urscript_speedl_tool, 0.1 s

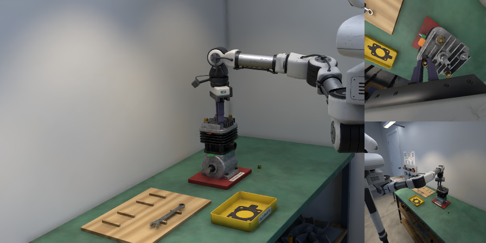R 115 428 1708, 0 100 0, -18 0 98, 12. Base. Camera 680, -1 25 97, 100 6 0

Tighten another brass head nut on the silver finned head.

speedl(in_tool([0.000, 0.000, 0.000, -0.01, 0.00, 2.22]), a=5)
rq_move(255)
set_base([0.000, 0.000, 0.00])
